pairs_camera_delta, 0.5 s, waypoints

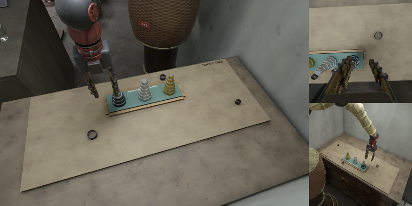R -169 -43 600, -2 56 83, -96 22 -18, 51. Camera 635, 3 -56 -83

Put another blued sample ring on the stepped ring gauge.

position x=-58 y=+118 z=+4 rotation rx=-0.2 ry=-0.1 rz=+0.1
